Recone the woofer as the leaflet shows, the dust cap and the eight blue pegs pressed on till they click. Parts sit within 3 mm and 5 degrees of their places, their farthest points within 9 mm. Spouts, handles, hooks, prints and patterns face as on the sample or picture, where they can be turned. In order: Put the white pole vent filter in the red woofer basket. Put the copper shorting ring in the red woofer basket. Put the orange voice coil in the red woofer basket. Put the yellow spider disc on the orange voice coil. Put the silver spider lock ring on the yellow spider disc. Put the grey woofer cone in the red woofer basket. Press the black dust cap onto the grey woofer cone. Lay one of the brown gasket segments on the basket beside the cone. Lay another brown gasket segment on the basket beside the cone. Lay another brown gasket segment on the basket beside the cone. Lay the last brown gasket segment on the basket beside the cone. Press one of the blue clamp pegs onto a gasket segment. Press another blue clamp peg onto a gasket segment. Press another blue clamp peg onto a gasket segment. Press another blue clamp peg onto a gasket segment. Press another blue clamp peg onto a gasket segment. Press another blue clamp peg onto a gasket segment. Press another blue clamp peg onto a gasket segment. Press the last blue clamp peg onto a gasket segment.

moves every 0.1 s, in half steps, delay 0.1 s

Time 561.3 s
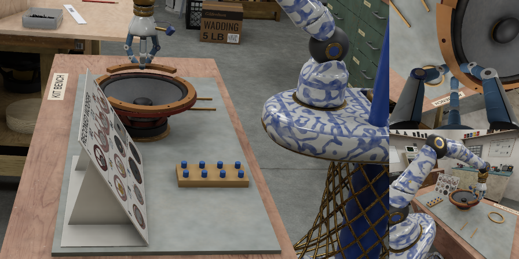C526 R471657691500600500419500441023t500481646i519511646m484510646e544567666

hold
hold
hold
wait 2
R502508499498502501500
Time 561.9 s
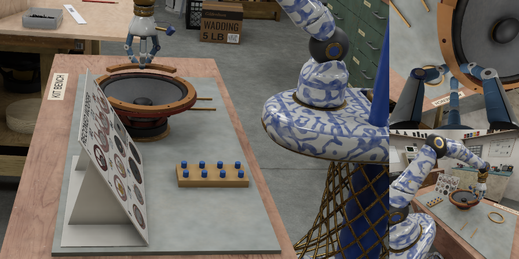C526 R471657691499600500420500441023t500481646i518511646m484510646e544567666

R504514498494504502500
R502516499
R501514502
R500514500
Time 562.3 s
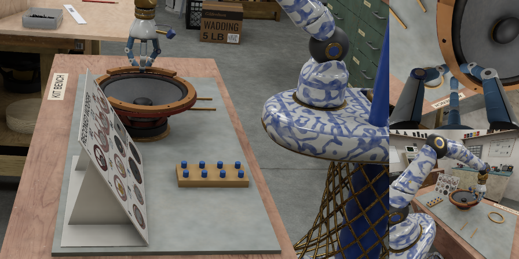C526 R472659690498600498418497442023t500481646i518511646m484510646e544567667

R500512500
R502508499
hold
hold
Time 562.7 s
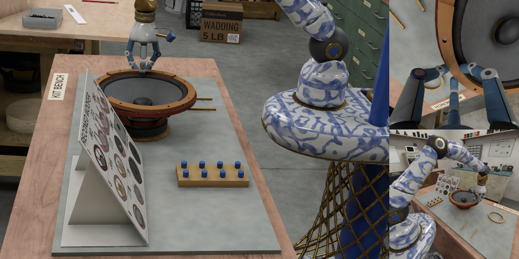C526 R472661690498600498419497442023t500481646i517511645m483509646e544568667

hold
R500500500t500502499i496497498m503501499
Rt500501500i500500501m501500500
R500498500t500499500i501500500m499500500
Rt500498500i501501500m498501500
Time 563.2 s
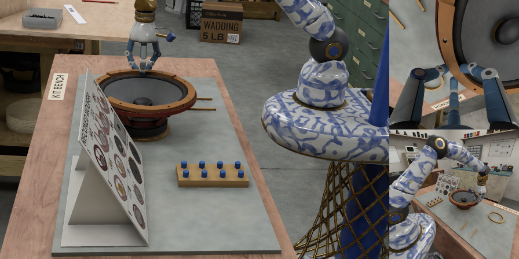C526 R472661690498600498418497442025t500480646i519511646m483509646e544568667

R500496500t500497500i502501500m498502500
R499492498t500497500i502501500m497502500
R499478492t500493500i506503500m494504500
R495466478
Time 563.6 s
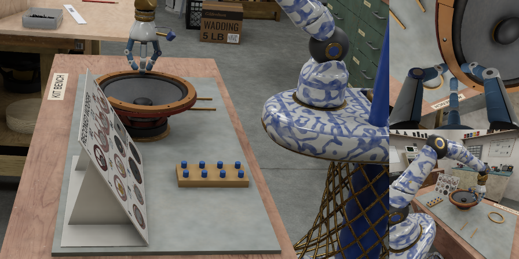C526 R472660690499600498418497442030t500477646i520512646m480511646e544568667

R487466447500502500500t500495500i504502500m496503500
R480474415500504500500
R476484395501508497500i500500501
R475490391501510497500
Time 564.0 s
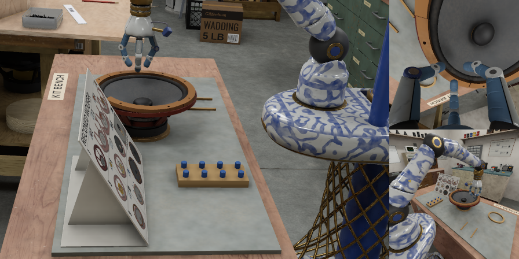C526 R469653676498600498417498444041t500472646i525515646m476514646e545566662

R475496391502510499500
R475498391500508500500
R474498390500508500500
R475500391500510500500
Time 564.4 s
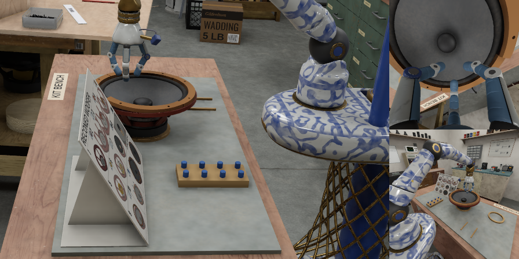C526 R463652653500600499413499450041t500471646i525515647m475514646e543571652

R475502393500508500500e481544449
R476506401500506500500
R482514425
R489518453
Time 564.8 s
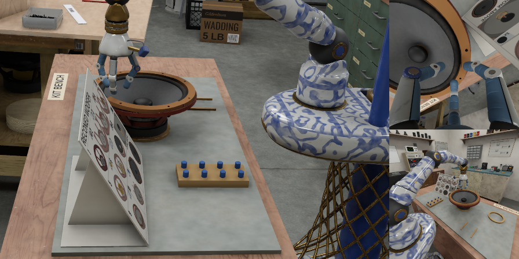C526 R458653630500600500411500455041t500471646i525515647m475514646e539580642

R495510476
hold
hold
hold
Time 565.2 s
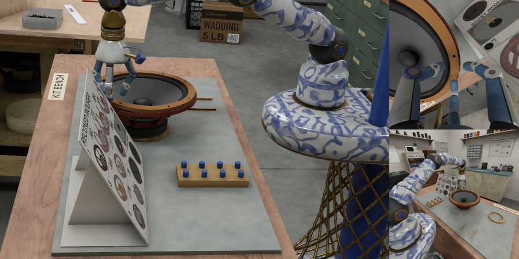C526 R457655626500600500411500455041t500471646i525515647m475514646e537585639

hold
hold
R499500503
hold
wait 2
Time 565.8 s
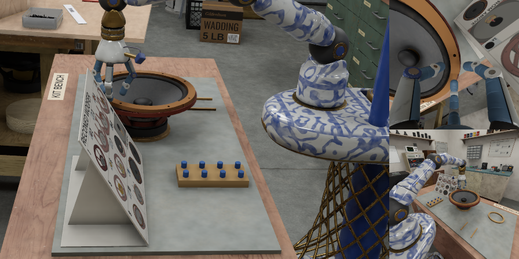C526 R457655626500600500411500455041t500471646i525515647m475514646e537584640

R502512499500502500500
R503522497
R507518495
R508510494
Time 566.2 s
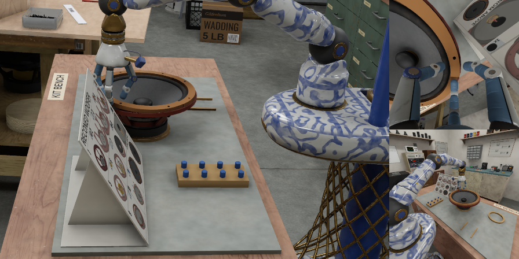C526 R457658626500600500410500456041t500471646i525515647m475514646e537585639

R508504494
R506500493
R505498496
hold
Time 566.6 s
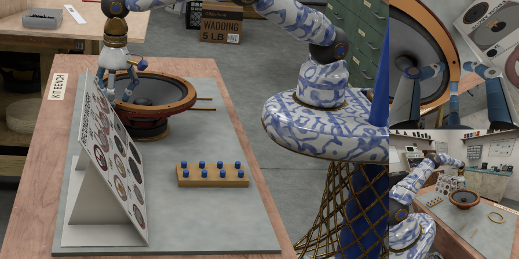C526 R459659624500600500410500456041t500471646i525515647m475514646e538584638

hold
hold
R507482497t500504501i495497500m503498501
R522466491
